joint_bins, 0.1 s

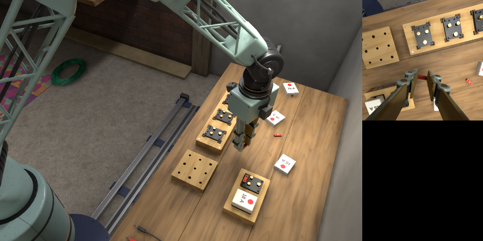R joints 49 34 100 -1 45 -117, 542 -584 98, 1 -2 -100, 93 -37 1, 27. Torso joints 50. Base. Camera -80 -690 886, 58 32 -75, 48 -88 0

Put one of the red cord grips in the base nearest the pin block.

123 124 135 127 124 122 25 128 128 128 128
